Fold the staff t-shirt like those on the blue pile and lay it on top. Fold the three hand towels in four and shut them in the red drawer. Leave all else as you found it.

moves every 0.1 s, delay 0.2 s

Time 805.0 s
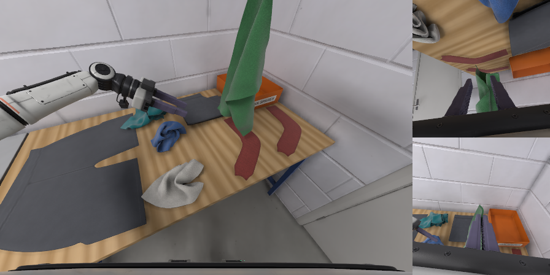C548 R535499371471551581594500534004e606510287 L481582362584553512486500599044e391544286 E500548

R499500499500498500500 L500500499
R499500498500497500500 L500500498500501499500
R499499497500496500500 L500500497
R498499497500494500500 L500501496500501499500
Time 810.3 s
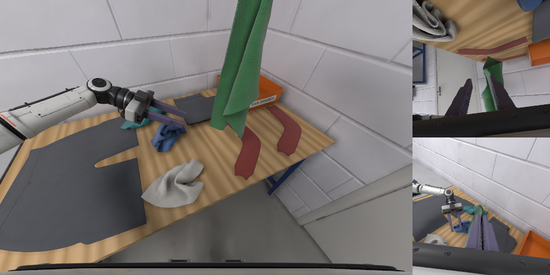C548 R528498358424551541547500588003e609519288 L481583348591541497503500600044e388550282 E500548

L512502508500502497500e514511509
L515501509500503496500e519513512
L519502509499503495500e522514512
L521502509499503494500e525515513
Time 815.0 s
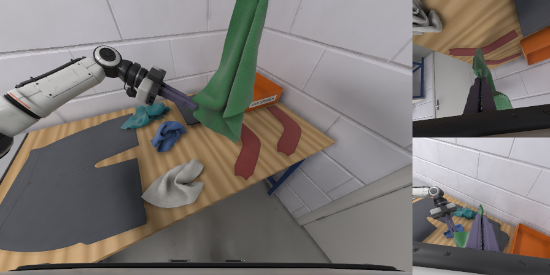C548 R527502360435547559567499574003e614521285 L488570354582557504503489599003e394543288 E500548

R498508502501508501500 L475481501505496512500
R498508503501509501500 L475482502504496512500
R499509503501509500500e503498497 L475482501504496512500
R498509502501508501500e503498497 L474482501505496512500
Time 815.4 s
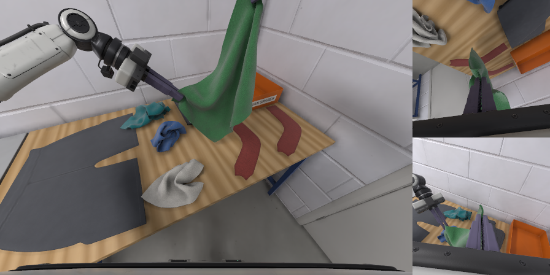C548 R526506361442546568576499565004e615521284 L477561354570570513500482598003e390534285 E500548

R498510502502508501500 L474482501505496512500
R498512502502509501500 L474482502505495513500
R498515503501510501500 L474483502506495514500
R498517503501510500500 L475483502506496514500
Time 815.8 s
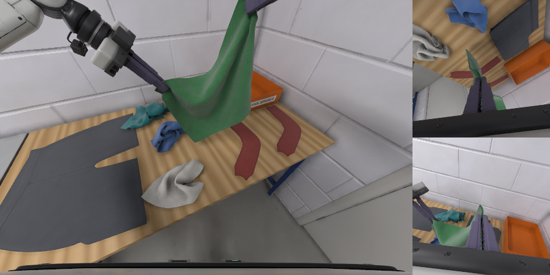C548 R525510362450543575582498557004e615521283 L467554355557580521498476597003e388527283 E500548

R498518503501509500500 L474483502505496513500
R497520503501509501500 L474483502505495513500e500481494
R497522503501510501500 L474483502506495514500e500481493
R498524502501510501500 L475483501506495514500
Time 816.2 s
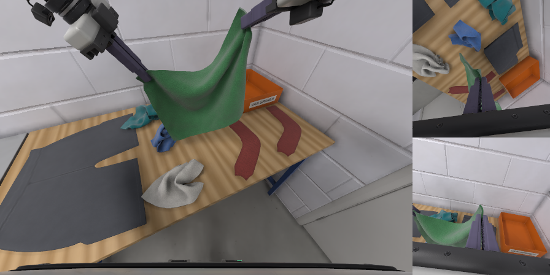C548 R524517363460542582590498544004e614523284 L456547356538587531497467594003e388520281 E500548

R497525502501509501500 L475484501506495514500
R497525503501509500500 L475484502505495514500
R497523502501509500500 L478486501505496512500
R498520502501507501500 L481488501504497510500
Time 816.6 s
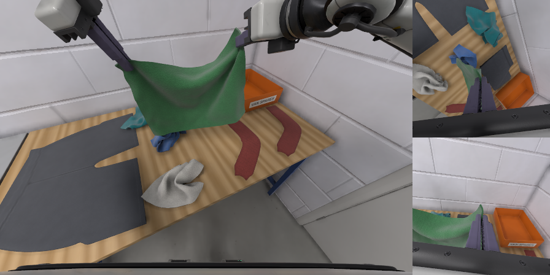C548 R523528364472540587595499531004e611526287 L444539356516590541498458591003e388513278 E500548

R498515501501505501500e494503505 L485491501503497508500
R500511501500504500500 L491493501503498506500
R500506500 L495497500
R499502500500501500500
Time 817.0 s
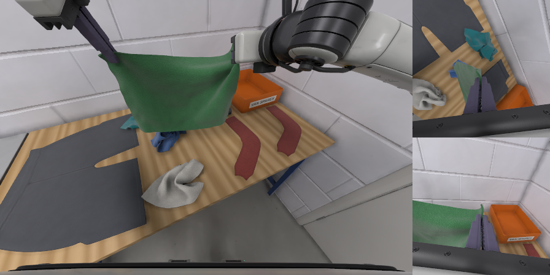C548 R522536365480538590598500522004e608529291 L437535356501589546500454589003e389509277 E500548

hold
hold
R501500500
hold
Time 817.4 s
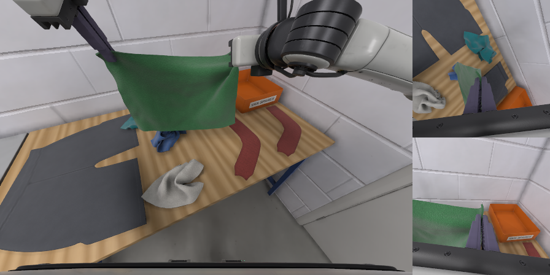C548 R522537365481538591598500521004e607529292 L436534356500588547500453588003e389508277 E500548

hold
hold
hold
hold
